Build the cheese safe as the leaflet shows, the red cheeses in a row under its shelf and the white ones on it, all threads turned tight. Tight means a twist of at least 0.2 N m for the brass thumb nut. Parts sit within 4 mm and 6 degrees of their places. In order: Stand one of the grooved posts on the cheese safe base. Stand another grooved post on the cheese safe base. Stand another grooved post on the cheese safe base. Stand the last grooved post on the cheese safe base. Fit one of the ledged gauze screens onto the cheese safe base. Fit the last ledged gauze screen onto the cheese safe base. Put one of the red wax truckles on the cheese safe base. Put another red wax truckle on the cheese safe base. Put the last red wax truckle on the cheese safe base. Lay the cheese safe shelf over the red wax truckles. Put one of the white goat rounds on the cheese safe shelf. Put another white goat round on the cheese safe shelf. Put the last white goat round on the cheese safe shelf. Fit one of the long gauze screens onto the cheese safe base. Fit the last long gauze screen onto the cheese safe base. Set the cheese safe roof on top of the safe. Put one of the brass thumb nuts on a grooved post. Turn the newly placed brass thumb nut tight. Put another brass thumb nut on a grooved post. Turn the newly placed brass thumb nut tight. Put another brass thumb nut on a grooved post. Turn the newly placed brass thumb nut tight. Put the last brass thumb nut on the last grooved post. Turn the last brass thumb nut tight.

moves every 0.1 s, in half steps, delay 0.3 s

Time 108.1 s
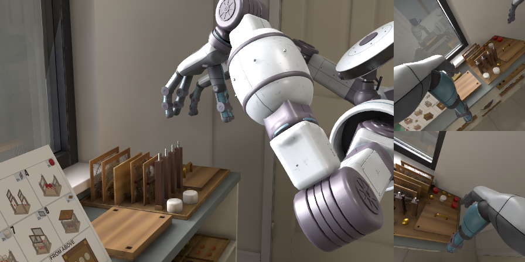C514 R513580646501600500415500553119t521486652i530630654m506630655e600540727 L502556529500600500585500448119t521514652i530370654m506370654e561582443

hold
R500496500e494506498 L500496500
R502484498e486522501 L502486500e488496504
R502472498e480528501 L502472500e480492509
R500462500e480520499 L502460500e476480511
R500450500e482508495 L500450500e480468511
R500456500e488498494 L500456500500500502500e490466506
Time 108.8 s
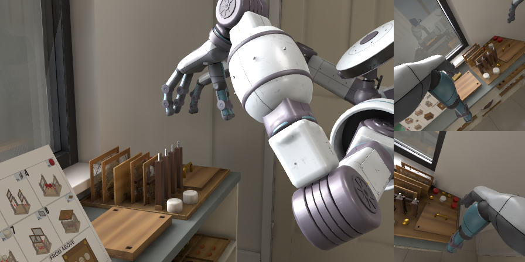C514 R513577646501600500415500553119t521486652i530630654m506630655e599542727 L502554529500600500585500448119t521514652i530370654m506370654e560581444

R500464500502500500500e490494494 L500462500e494468502
R500464500e492490494 L502462498e496468502
R500462500e494486494 L500464500e496466502
R500464500e496486496 L500466500e500466500
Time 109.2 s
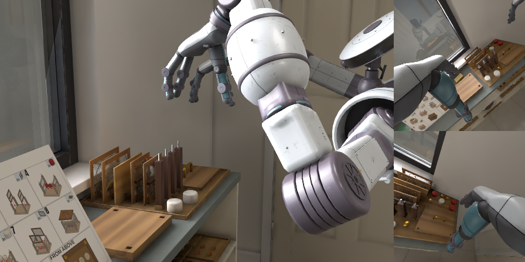C514 R513568646501600500415501553119t521486652i530630654m506630655e595544726 L502544529499600501585501448119t521514652i530370654m506370654e556575446

R500462500e494486494 L500462500e498464502
R500464500e494486494 L500462500e496464502
R500466500e496486494 L500464500e498466500
R500466500e494486494 L500466500e498466500
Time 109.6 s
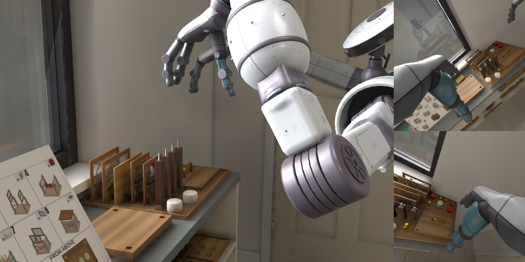C514 R513558646501600501415500553119t521486652i530630654m506630655e593540724 L502535529499600501585501448119t521514652i530370654m506370654e555566446

R500468500e496486494 L500468500e498468500
R498468498e494486494 L500468500e498468500
R500468500e494488494 L500468500e498468500
R500468500e494490494 L500466500e498468500
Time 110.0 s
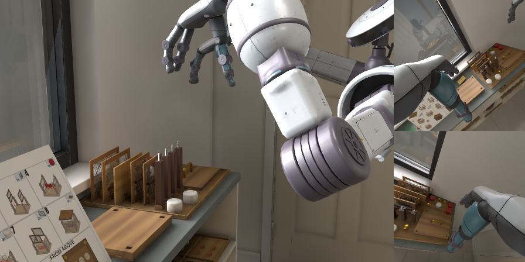C514 R513551646501600501415500553119t521486652i530630654m506630655e592537723 L502528529499600501585501448119t521514652i530370654m506370654e555559446

R500474500e496494492 L500472500e500472500
R500476500e496498492 L498476500e500474500
R498476500e494502490 L498476500e498474500
R498482500e496502492 L498480502e500476500
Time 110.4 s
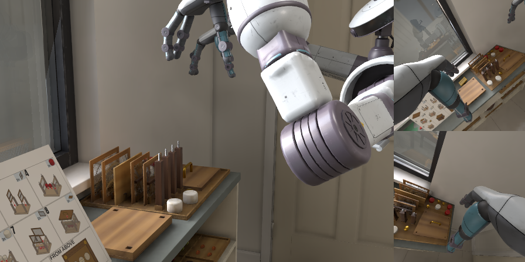C514 R513545646501600501415500553119t521486652i530630654m506630655e592535721 L502522529499600501585501448119t521514652i530370654m506370654e554554447

R498496500e498504496 L498492502500500498500e502488502
Le498498504
hold
hold
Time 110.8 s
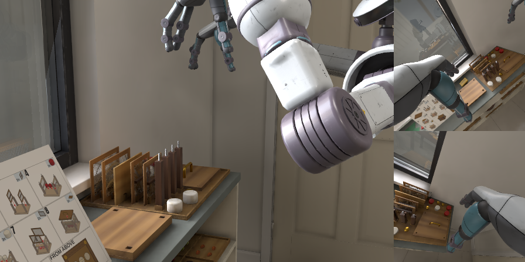C514 R513540646501600501415500553119t521486652i530630654m506630655e590535719 L502517529500600501585500448119t521514652i530370654m506370654e555548447

hold
hold
B500502501
B499505503
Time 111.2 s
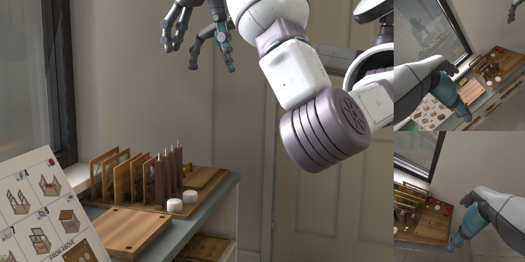C514 R513541646501600501415500553119t521486652i530630654m506630655e590536719 L502518529501600500585500448119t521514652i530370654m506370654e554548447

B498510505
B497514507
R498498494500500500500 B496519509
B496522511
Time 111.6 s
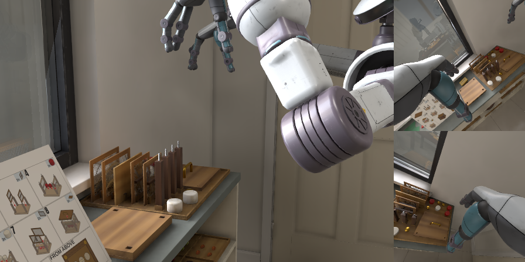C514 R512541644501600501415500553119t521486652i530630654m506630655e589535718 L502517528500600500585500448119t521514652i530370654m506370654e554548446

B495526512
B494529514
B494531515
B493533517
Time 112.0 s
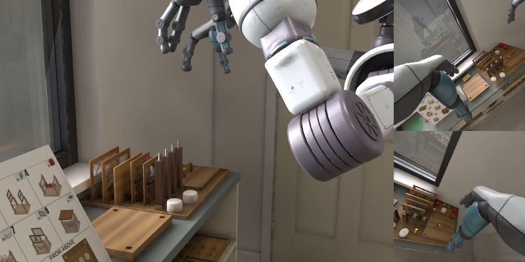C514 R507541629501600500413500550119t521486652i530630654m506630655e581536706 L500517513500600500587500451119t521514652i530370654m506370654e555548432

B493535517
B492537518
B492538519
B492538519
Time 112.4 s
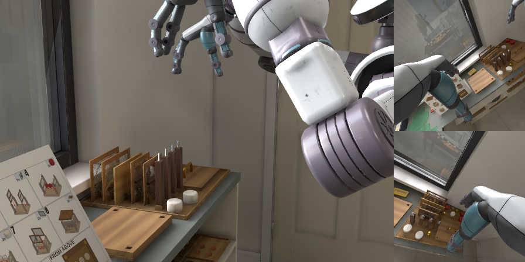C514 R500541608501600501411500546119t521486652i530630654m506630655e570536688 L499517491500600500589500455119t521514652i530370654m506370654e558548413

B493538519
B493538518
B492537518
B492535517
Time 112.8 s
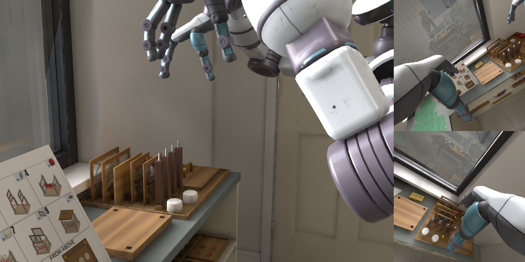C514 R493541586501600501409500541119t521486652i530630654m506630655e561536672 L498517469500600501592500460119t521514652i530370654m506370654e561548397

B493533517
B494531515
B495528514
B495524512
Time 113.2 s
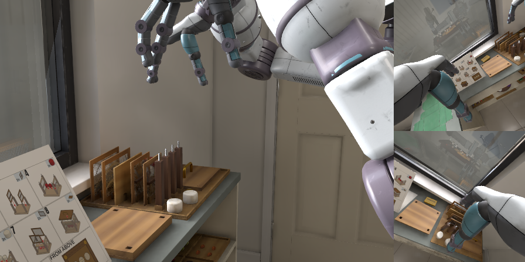C514 R488541559501600501407500536119t521486652i530630654m506630655e549535646 L500517442500600501594500465119t521514652i530370654m506370654e567548372

B496521510
B497517508
B498513507
B498509505
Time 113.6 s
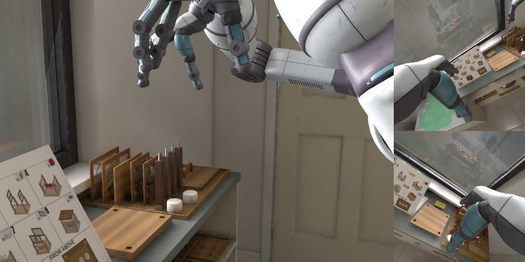C514 R484541542501600501405500532119t521486652i530630654m506630655e543535632 L501518426500600501595500469119t521514652i530370654m506370654e571548358

B499505502
hold
hold
hold
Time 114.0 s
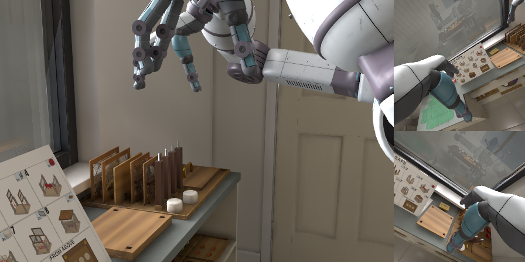C514 R484541535501600501405500531119t521486652i530630654m506630655e540535626 L502518420500600501595500470119t521514652i530370654m506370654e572548353

hold
R500500498
hold
hold
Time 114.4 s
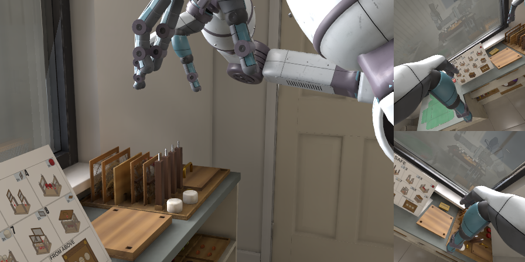C514 R484541536501600501405500531119t521486652i530630654m506630655e540535626 L502517420500600501595500470119t521514652i530370654m506370654e572548353

hold
E498500
E481499
E452496
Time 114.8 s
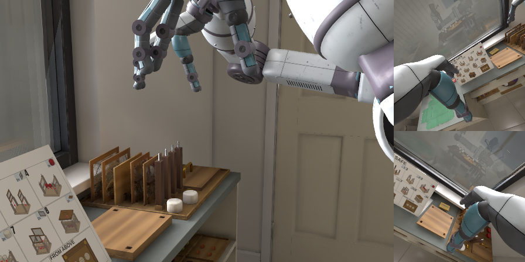C514 R484541535501600501405500531119t521486652i530630654m506630655e540536626 L502517420500600501595500470119t521514652i530370654m506370654e572548353

E419493
E397492
E393492
E410493
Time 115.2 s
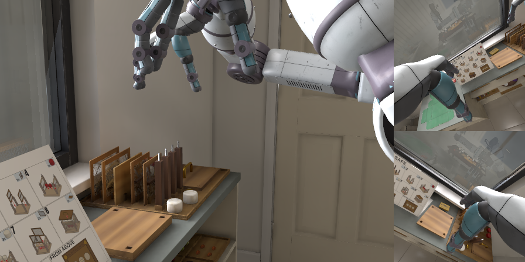C514 R484541536501600501405500531119t521486652i530630654m506630655e540536626 L502517420500600501595500470119t521514652i530370654m506370654e572548353

E442495
hold
hold
hold
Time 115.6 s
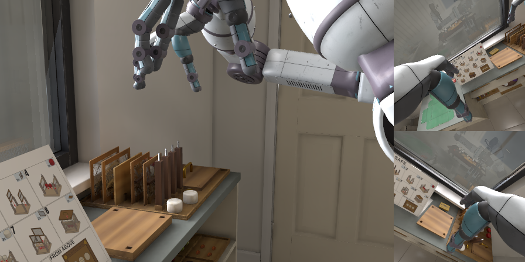C514 R484541536501600501405500531119t521486652i530630654m506630655e540536626 L502517420500600501595500470119t521514652i530370654m506370654e572548353

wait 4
Ri499500500m500492500
Ri496500500m500468494
Ri493500499m501438471
Ri493500499m502436445
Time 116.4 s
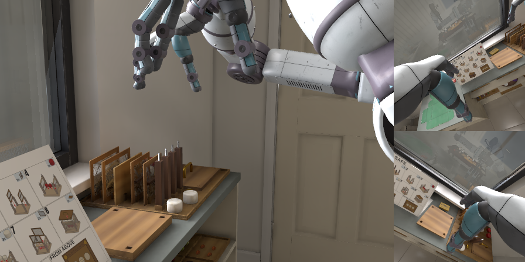C514 R484541536501600501405500531119t521486652i530630654m506630655e540536626 L502517420500600501595500470119t521514652i530370654m506370654e572548353

hold
hold
Rm501497491
Rm501499493
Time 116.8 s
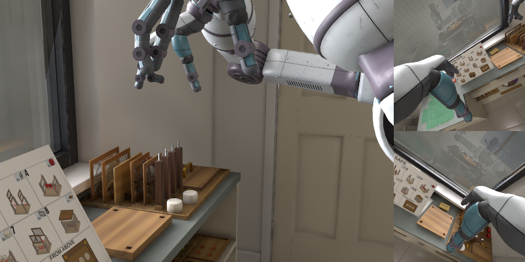C514 R484541536501600501405500531088t521486652i523629653m507561614e540536626 L502517420500600501595500470119t521514652i530370654m506370654e572548353

hold
hold
hold
hold
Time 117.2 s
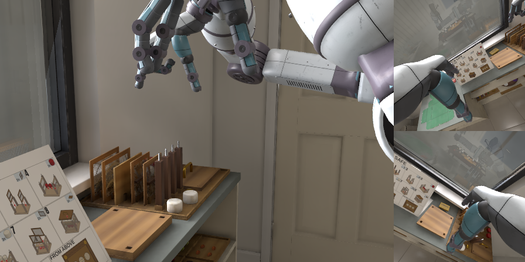C514 R484541536501600501405500531086t521486652i522629653m509555595e540536626 L502517420500600501595500470119t521514652i530370654m506370654e572548353

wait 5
R500508515t500502501i500498501e513490521 L492518497
R499516530i500495502e527478541 L485540491500502500500
R501518539t500505501e535472548 L477562486
R501518539t500505501i500490502m500500499e536470546 L472570483498504501500
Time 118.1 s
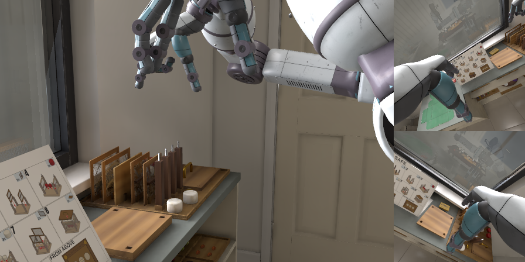C514 R484541536501600501405500531085t521486652i522629653m509555593e540536626 L501518420500600501595500470119t521514652i530370654m506370654e572548353

R500522537500502500500t500502501i500499500e535474544 L474568483
R499518535t500504501i500498500e536468540 L479548487
R500518537t500504500i500499499e538468541 L491526493
R501518539498502501500t500503500i500496500e539472538 L497508499
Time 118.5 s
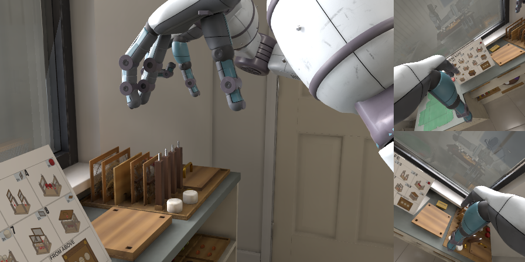C514 R484545544501600501405500531076t521491653i522621655m509555593e547530635 L496531417500600500595500468119t521514652i530370654m506370654e575557352

R501518539i500496500e531492535
R501520539t500502499i500496500e523510530
R498520538t500504500i500496500e521514526
R497520536500502500500t500505500i500496500
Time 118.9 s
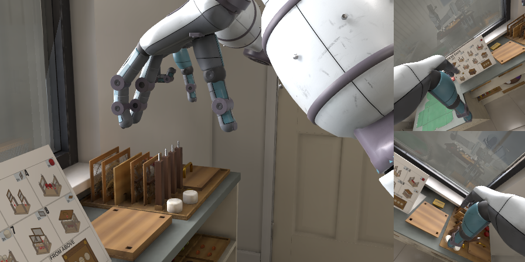C514 R484550553500600501405500532071t522495654i522618655m509555593e556524645 L494536415500600500595500468119t521514652i530370654m506370654e577562352

R499520535t500505500i500496500
R500518537t500504500i500496500
R501518539500502500500t500504500i500496500
R500518537t499504500i499496500
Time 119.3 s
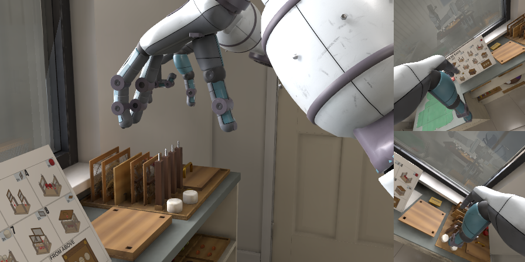C514 R483554560500600501406500533063t522500653i522613655m509555593e561527651 L494536415500600500595500468119t521514652i530370654m506370654e576562352

R500520537501502502500t499504500i499496500
R500520537t500504500i500495500
R500520537500502500500t500504500i500496500
R500520537t500504500i500495500e523508519
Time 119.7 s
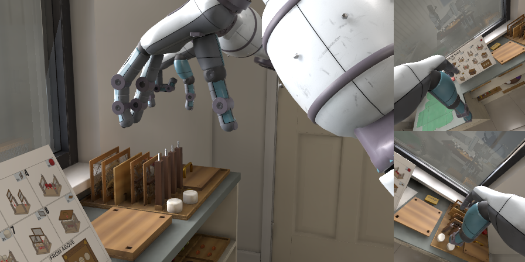C514 R483558567500600501406500534057t521504653i522609655m509555593e564530655 L494536415500600500595500468119t521514652i530370654m506370654e576562352

R499520535t500504500i500496500e526506522
R500518537t500505500i500495500
R500518537501502502500i500496500
R498520538t500505500i500495500
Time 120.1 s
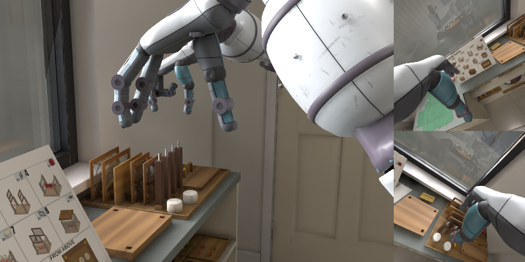C514 R483563576500600501406499535049t521509653i521602655m509555593e571533661 L494536415500600500595500468119t521514652i530370654m506370654e577562352

R497518536t500504500i500496500
R500520537500502500500t500505500i500495500
R500520537t500504500i500496500
R500518537t500505500i500495500
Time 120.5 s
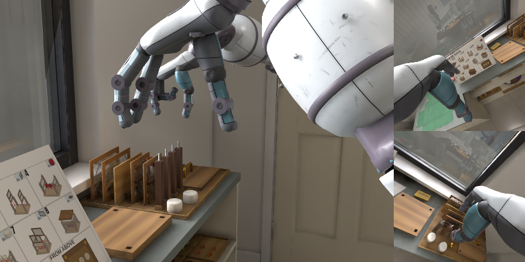C514 R483566583499600501407499536042t521514653i521598655m509555593e575536664 L494536415500600500595500468119t521514652i530370654m506370654e577562352

R500518537t500504500
R500520537500502500500t500505500i500495500e526508517
R500520537t500504500i500496500e526504515
R500518537t500505500i500495500
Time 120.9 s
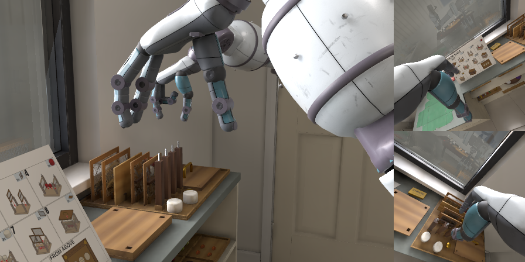C514 R483570591499600501407499537034t521519653i522593655m509555592e580539668 L494536415500600500595500468119t521514652i530370654m506370654e577562352

R500518537t500505500i500496500
R501520534t500505500
R500510522t500505500i500498500
R499504507t500503499i500496499
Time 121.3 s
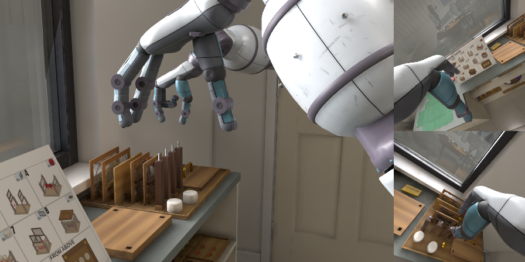C514 R483575600499600501407499537025t521525653i522587655m509555592e587542672 L494536415500600500595500468119t521514652i530370654m506370654e577562352

Rt501508498i501491498m500500497
Rt500502500i500501500m500500501
R500502500i500503501m500500501
R501516502i499505501
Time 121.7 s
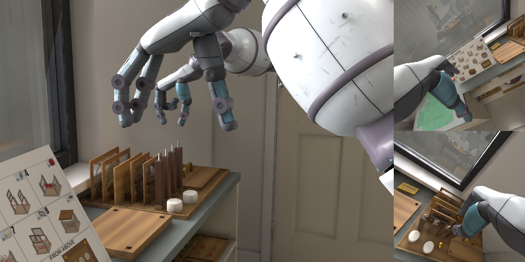C514 R483577603499600501407499537017t521531653i523582654m509555592e589543673 L494536415500600500595500468119t521514652i530370654m506370654e577562352

R501534502
R501554502501502502500
R499564503e509524505
R500558504
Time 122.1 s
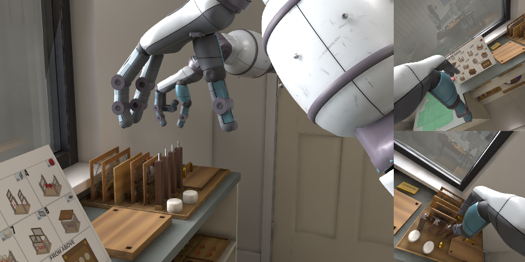C514 R483579603499600501407499537018t521531653i523585655m509555593e589544673 L494536415500600500595500468119t521514652i530370654m506370654e577562352

R502542504
R500522500
R500510500
hold
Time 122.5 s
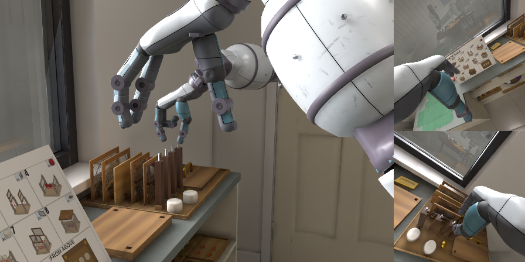C514 R483592604498600501408498538019t521531653i522585655m509555593e591550674 L494536415500600500595500468119t521514652i530370654m506370654e576562352

hold
hold
R501514497
R501528497
R501538497
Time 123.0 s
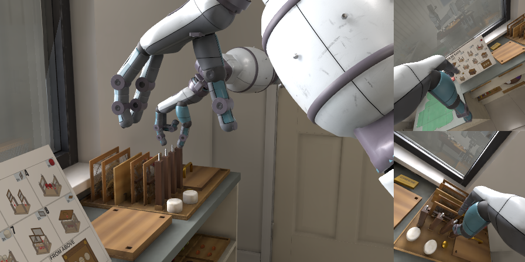C514 R483593604498600501408498538019t521531653i522585655m509555593e591550674 L494536415500600500595500468119t521514652i530370654m506370654e576562352

R499538498
R499538498e503512501
R500532500
R501520502
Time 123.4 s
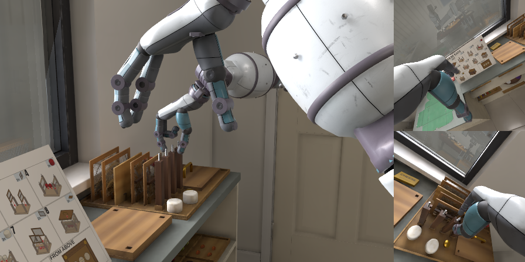C514 R483599603498600502408498538019t521531653i522585655m509555593e591553674 L494536415500600500595500468119t521514652i530370654m506370654e576562352

R502508499
hold
Rt500503500i500498500
Rt500506500i501495500
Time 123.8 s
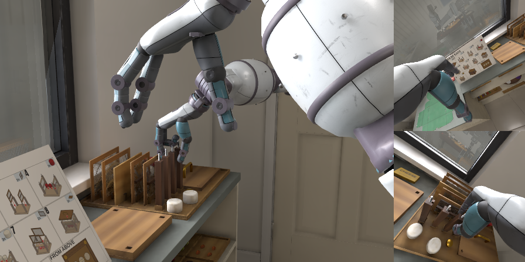C514 R483605603498600501408498538019t521531653i522585655m509555593e591555674 L494536415500600500595500468119t521514652i530370654m506370654e576562352

Rt500506500
Rt500505500i501495500
Rt500504500i500495500
Rt500504500
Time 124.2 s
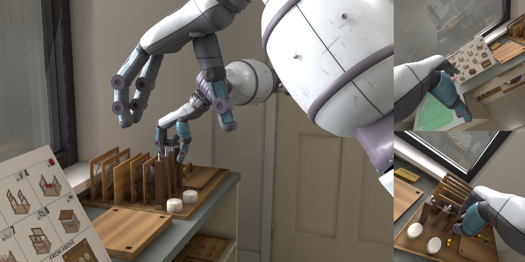C514 R483604603498600501408498538014t521534653i523582655m509555593e591555674 L494536415500600500595500468119t521514652i530370654m506370654e576562352

Rt500504500i500495500
Rt499500500i500499500
Rt500507498i501492498m500500499
Rt501515495i502485495m500499496
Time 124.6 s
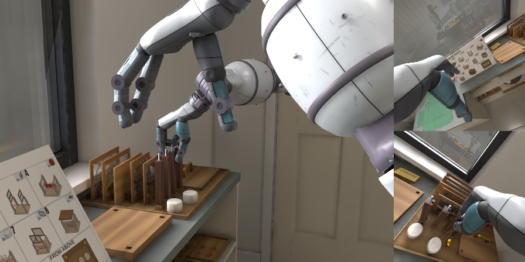C514 R483604603498600501408498538007t522539653i523577655m509555593e591555674 L494536415500600500595500468119t521514652i530370654m506370654e576562352

Rt502521493i503480493
R500494500m500500496
R500488500t503520494i504480493m500500496
R500478500m500500496
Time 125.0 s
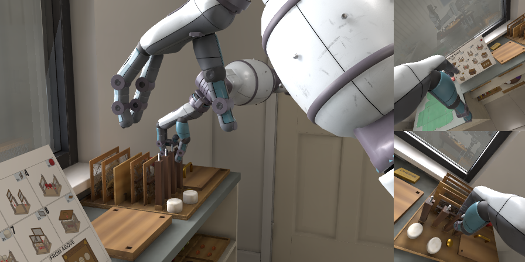C514 R483604603498600501408498538003t521541653i524575655m509554590e591555674 L494536415500600500595500468119t521514652i530370654m506370654e576562352

R500474500m500500496
R500480500
Rm500500496
hold
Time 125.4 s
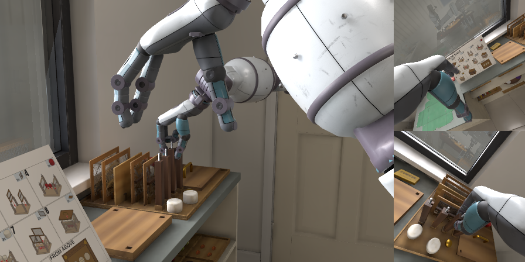C514 R483601603498600501408498538003t521542653i525575655m509554586e591554674 L494536415500600500595500468119t521514652i530370654m506370654e576562352

Rm500500496
hold
R500498500
Rt504520494m500502499
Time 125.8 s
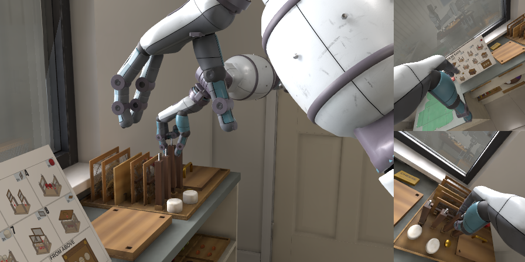C514 R483600603498600501408498538003t521542653i525575655m509554581e591553674 L494536415500600500595500468119t521514652i530370654m506370654e576562352

hold
R500486500
R500458500e497476499
R500426500e495462498
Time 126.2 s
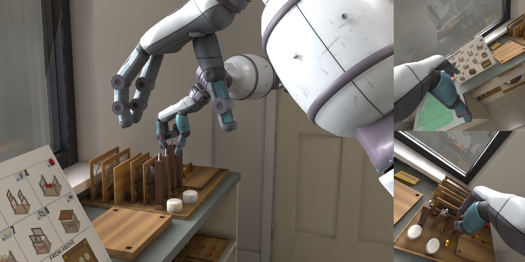C514 R483599603498600501408498538003t521542653i525576655m509555579e591553674 L494536415500600500595500468119t521514652i530370654m506370654e576562352

R501402497e492452497
R501390493500502500500e484452492
R496380484e474444485
R492384471
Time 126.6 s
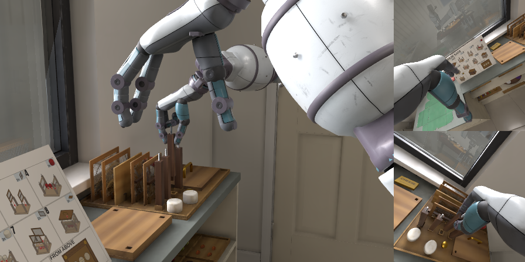C514 R483588603498600501408498538004t522542653i525576655m509556579e591549674 L494536415500600500595500468119t521514652i530370654m506370654e577562352

R489390451502502499500
R484410429502504499500
R478426408e425446442
R476450393500502500500t505520493e422454435
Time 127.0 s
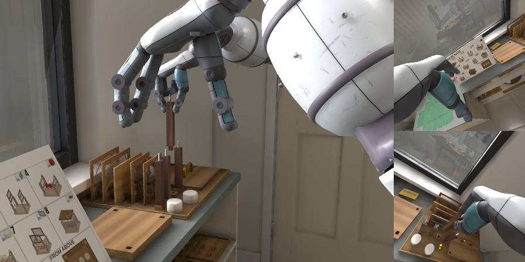C514 R482561597498600501408497540004t522542653i525576655m509556579e583535669 L494536415500600500595500468119t521514652i530370654m506370654e576562352

R476468387e419466427
R474486383501502502500e420472420
R473496381501504502500e422474415
R473500381e424480410
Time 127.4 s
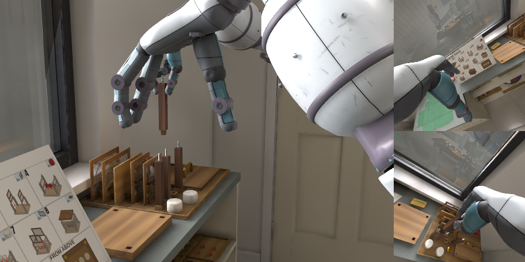C514 R477549575498600502409497541004t523542653i525576655m509556579e566526655 L494536415500600500595500468119t521514652i530370654m506370654e576562352

R473498379501502502500e434466406
R475504381501502502500e448450409
R476512382e447464403
R476520387500502500500e453474407
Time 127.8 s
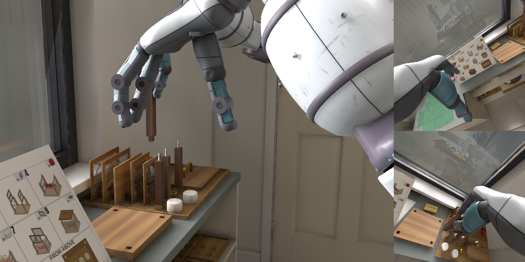C514 R472548553497600502410497543004t523542653i525576655m509556579e553522641 L494536415500600499595500468119t521514652i530370654m506370654e576562352

R475542391500502500500e460474408
R478562403499502503500e464492417
R483582421499502503500e465526434
R486600443499502503500e467550451
